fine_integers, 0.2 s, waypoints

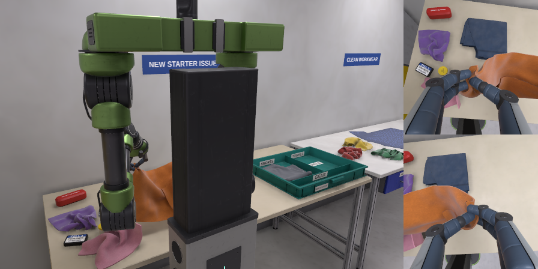R 435 -201 312, 49 0 -87, -1 -100 0, 0, tips 0 -1 139, 12 2 143, -12 9 145. L 438 49 314, 49 -1 -87, -1 -100 0, 0, tips 0 6 141, 12 -7 144, -12 -9 145. Base. Camera -754 431 815, 82 -50 -28, -52 -85 0
43527,-20117,31199,-30376,102,-7992,0,0,-127,13936,1151,195,14288,-1152,896,14516,43836,4894,31367,30346,-155,7988,0,0,575,14075,1152,-746,14444,-1151,-916,14467,0,0,0

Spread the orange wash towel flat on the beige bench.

43978,-21909,32454,-30262,211,-8701,0,0,1688,12797,1151,-1298,13447,-1152,-1334,13362,44258,6114,32629,30156,-163,8744,0,0,-1580,12735,1152,1206,13393,-1151,1239,13365,2,3,0
